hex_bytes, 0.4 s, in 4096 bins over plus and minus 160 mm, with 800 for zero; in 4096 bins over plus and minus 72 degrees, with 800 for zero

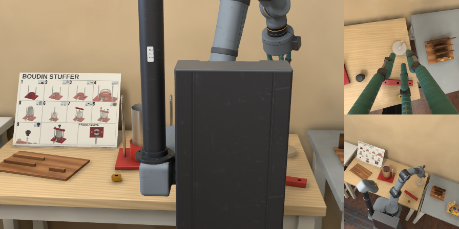R 371 419 1645, 21 89 40, 85 -37 38, 34. Base. Camera 723, 0 31 95, 100 1 0

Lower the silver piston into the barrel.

85087D85280E809810BBD8017FC800
